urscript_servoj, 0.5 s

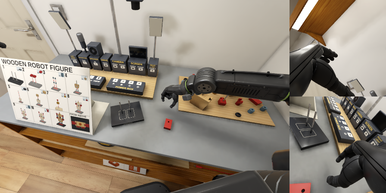R joints 101 73 -112 126 77 -41 32, 444 -196 922, -10 18 -98, 87 49 0, 23, tips 12 14 104, 12 64 105, 5 36 62, -8 34 55, -18 33 49. L joints 136 87 -114 131 15 -33 91, 520 281 1261, 87 -26 -41, -43 -4 -90, 81, tips 13 10 103, 18 -89 104, 3 -90 105, -11 -90 102, -24 -88 86. Torso joints 682. Base. Head -12 48. Camera 129 -17 1350, 65 -14 -74, -21 -98 0
servoj([1.7557, 1.2713, -1.9530, 2.2004, 1.3449, -0.7091, 0.5619]) # right
rq_move(182) # right
set_thumb([0.012, 0.014, 0.104]) # right
set_index([0.012, 0.064, 0.105]) # right
set_middle([0.005, 0.036, 0.062]) # right
set_ring([-0.008, 0.034, 0.055]) # right
set_little([-0.018, 0.033, 0.049]) # right
servoj([2.3677, 1.5185, -1.9916, 2.2814, 0.2674, -0.5790, 1.5892]) # left
rq_move(0) # left
set_thumb([0.013, 0.010, 0.103]) # left
set_index([0.018, -0.089, 0.104]) # left
set_middle([0.003, -0.090, 0.105]) # left
set_ring([-0.011, -0.090, 0.102]) # left
set_little([-0.024, -0.088, 0.086]) # left
set_torso([0.682])
set_base([0.000, 0.000, 0.0000])
set_head([-0.2166, 0.8370])

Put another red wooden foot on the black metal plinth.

servoj([1.8128, 1.2342, -1.9206, 2.1472, 1.2390, -0.7561, 1.0522]) # right
rq_move(183) # right
set_thumb([0.012, 0.015, 0.105]) # right
set_middle([0.005, 0.037, 0.062]) # right
set_ring([-0.008, 0.034, 0.056]) # right
set_little([-0.018, 0.033, 0.050]) # right
servoj([2.3686, 1.5180, -1.9911, 2.2810, 0.2700, -0.5796, 1.5876]) # left
set_base([0.000, 0.000, 0.0003])
